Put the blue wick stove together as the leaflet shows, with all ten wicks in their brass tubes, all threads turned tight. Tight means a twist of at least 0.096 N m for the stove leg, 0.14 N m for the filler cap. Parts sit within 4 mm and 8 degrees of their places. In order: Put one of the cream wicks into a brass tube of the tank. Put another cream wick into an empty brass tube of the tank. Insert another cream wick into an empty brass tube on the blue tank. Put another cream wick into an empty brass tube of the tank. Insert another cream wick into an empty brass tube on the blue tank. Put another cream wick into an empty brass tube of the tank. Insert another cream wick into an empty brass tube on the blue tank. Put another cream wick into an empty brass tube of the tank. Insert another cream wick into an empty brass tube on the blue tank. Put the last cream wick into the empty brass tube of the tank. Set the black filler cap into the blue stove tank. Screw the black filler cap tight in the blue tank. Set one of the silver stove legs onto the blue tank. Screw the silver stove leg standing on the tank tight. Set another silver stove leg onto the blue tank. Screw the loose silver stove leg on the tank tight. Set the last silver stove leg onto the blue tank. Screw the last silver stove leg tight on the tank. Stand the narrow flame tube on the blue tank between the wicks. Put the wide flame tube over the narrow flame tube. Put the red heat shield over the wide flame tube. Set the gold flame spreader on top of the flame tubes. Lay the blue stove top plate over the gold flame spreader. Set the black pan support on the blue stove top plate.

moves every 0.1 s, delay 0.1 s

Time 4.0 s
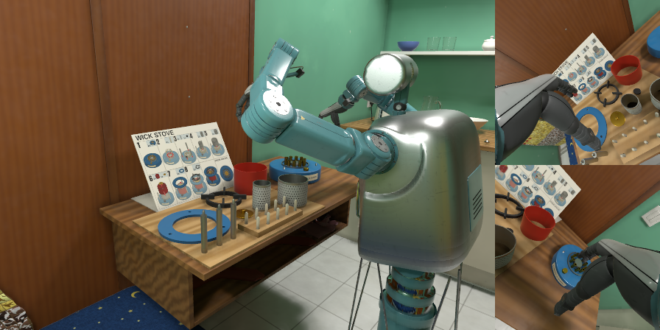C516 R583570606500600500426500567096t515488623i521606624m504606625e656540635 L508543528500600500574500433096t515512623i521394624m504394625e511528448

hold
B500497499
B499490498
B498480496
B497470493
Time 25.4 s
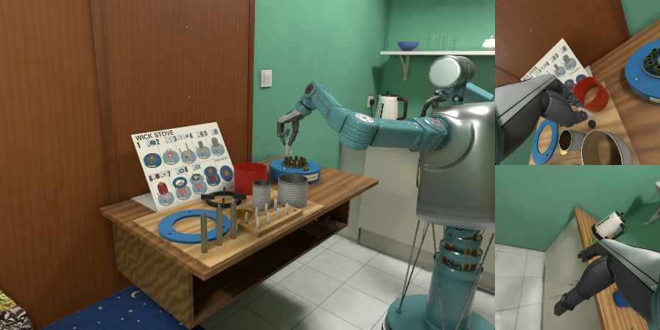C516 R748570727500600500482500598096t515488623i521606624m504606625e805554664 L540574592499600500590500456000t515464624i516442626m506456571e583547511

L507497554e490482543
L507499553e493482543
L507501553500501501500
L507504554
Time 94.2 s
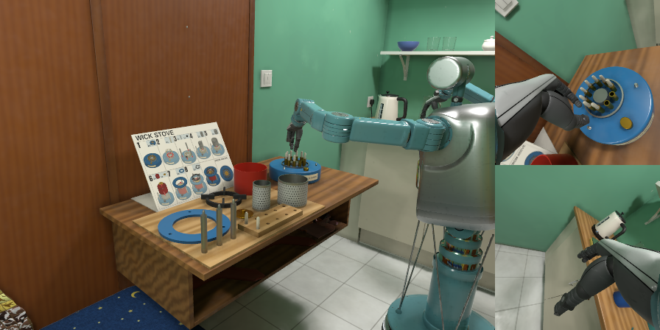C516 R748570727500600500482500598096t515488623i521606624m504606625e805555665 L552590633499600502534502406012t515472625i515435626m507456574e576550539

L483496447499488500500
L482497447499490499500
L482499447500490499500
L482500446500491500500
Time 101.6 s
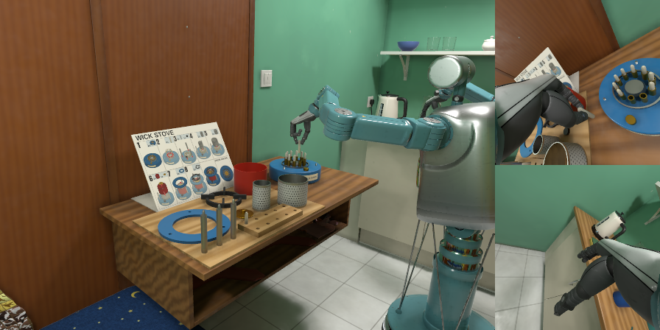C516 R748570727500600500482500598096t515488623i521606624m504606625e805554664 L558580621499600500595501468000t515465624i516443626m507456571e576547541

L520508548
L518512544500501501500e508498543
L513518532500502500500
L508521519
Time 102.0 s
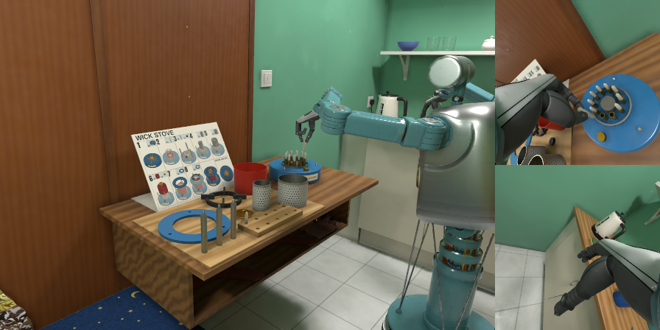C516 R748570727500600500482500598096t515488623i521606624m504606625e805554664 L566583642498600500594502467000t515465624i516443626m507456571e578546562

L503519508
L501514502
L500508500
hold
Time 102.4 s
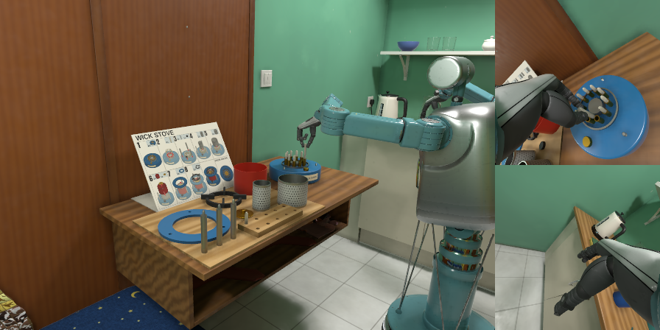C516 R748570727500600500482500598096t515488623i521606624m504606625e805555664 L568591647499600500594501466000t515465624i516443626m507456571e579549566

hold
hold
hold
L499503500
L498506500
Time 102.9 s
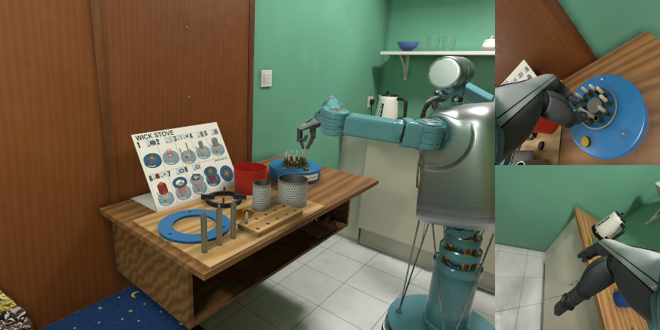C516 R748570727500600500482500598096t515488623i521606624m504606625e805555664 L568592647499600501594502466000t515465624i516443626m507456571e579550566

L497508499
L498508499
L500509500
L501511500
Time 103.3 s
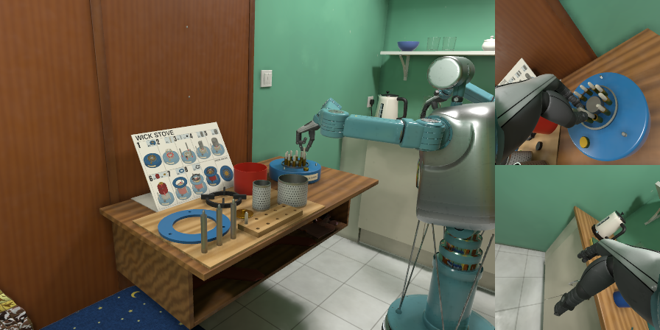C516 R748570727500600500482500598096t515488623i521606624m504606625e805555664 L567595647499600501594502466000t515465624i516443626m507456571e579551565

L501514500
L500516500t500498500
L500514500t500499500i500501500
L500510500t500501500i500499500
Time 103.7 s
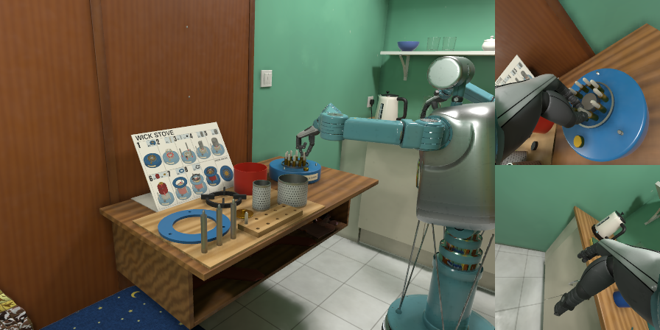C516 R748570727500600500482500598096t515488623i521606624m504606625e805555664 L567601647499600501594501466001t515465625i516443626m507456571e578554565

L500505500i500499500
Lt500502500i500498500
Lt500503500i499497500
Lt500504500i499496500
